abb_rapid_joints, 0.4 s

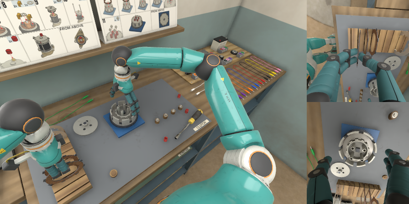R joints 139 54 -95 81 -66 87 39, 577 -105 143, 1 2 -100, -97 -25 -1, 126, tips 0 -74 145, 12 73 147, -12 73 147. L joints 142 82 -84 118 -62 95 68, 421 197 187, 0 1 -100, 100 0 0, 0, tips 0 8 145, 12 -7 147, -12 -8 146. Torso joints 346. Base. Camera 130 133 692, 50 -47 -73, -60 -79 9
T_ROB_R: MoveAbsJ [138.9,53.9,-94.9,80.6,-65.9,86.5,39.2], vmax, fine, tool0;
T_ROB_R: g_MoveTo 126.1;
T_ROB_R: Set_thumb [0.0,-74.1,145.3];
T_ROB_R: Set_index [11.5,73.0,146.6];
T_ROB_R: Set_middle [-11.5,73.0,147.0];
T_ROB_L: MoveAbsJ [141.5,81.5,-83.9,118.3,-62.0,94.6,67.9], vmax, fine, tool0;
T_ROB_L: g_MoveTo 0.0;
T_ROB_L: Set_thumb [0.0,8.3,145.3];
T_ROB_L: Set_index [11.5,-6.9,146.9];
T_ROB_L: Set_middle [-11.5,-7.6,146.2];
Set_torso [345.8];
Set_base [0.0,0.0,0.0];

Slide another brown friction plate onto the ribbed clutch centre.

T_ROB_R: MoveAbsJ [140.2,53.8,-96.7,80.5,-64.8,85.8,38.7], vmax, fine, tool0;
T_ROB_R: g_MoveTo 125.9;
T_ROB_R: Set_thumb [0.0,-75.3,145.3];
T_ROB_R: Set_index [11.5,74.0,146.8];
T_ROB_R: Set_middle [-11.5,74.0,147.1];
T_ROB_L: MoveAbsJ [148.6,74.0,-82.1,109.6,-57.1,98.6,66.6], vmax, fine, tool0;
T_ROB_L: Set_thumb [0.0,-0.2,142.0];
T_ROB_L: Set_index [11.5,0.2,144.0];
T_ROB_L: Set_middle [-11.5,-1.5,143.6];
Set_torso [344.4];
